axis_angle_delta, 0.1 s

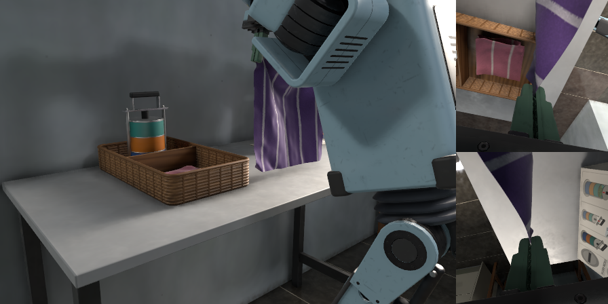R 313 -196 336, -1 -25 -97, 100 -2 0, 2. L 316 88 333, 1 25 -97, -100 2 0, 2. Base. Camera -365 800 304, 73 -65 -22, -67 -74 0

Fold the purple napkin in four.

right gripper: 0.0
left gripper: 0.0
